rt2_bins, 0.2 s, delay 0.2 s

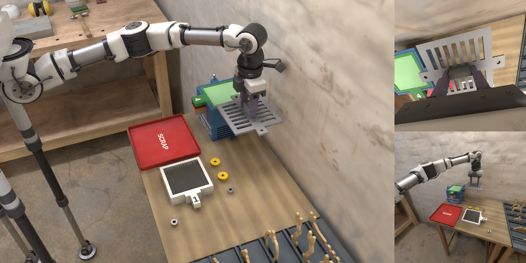R 887 -134 204, 0 0 -100, 19 -98 0, 49. Base. Camera 653 -978 865, 7 76 -65, 99 -14 -6

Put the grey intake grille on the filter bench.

0 129 123 92 128 128 128 170 128 128 128
